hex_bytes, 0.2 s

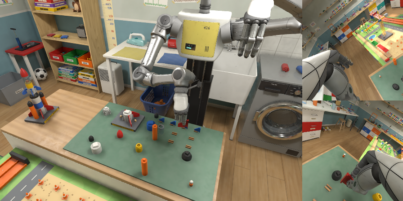R 153 652 699, 9 100 -3, -21 -1 -98, 0, tips 17 42 134, 18 57 135, 7 49 67, -11 46 60. L 311 235 624, 0 100 0, 39 0 92, 104, tips 9 10 133, 25 -112 135, 7 -113 135, -11 -113 131. Base. Camera 830, -1 59 81, 100 1 0

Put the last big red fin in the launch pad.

5A977E7AB8117E470EFFF8008008008008008008008008008008008008068007FF800800800000800800800800800800800800800800800800800800800
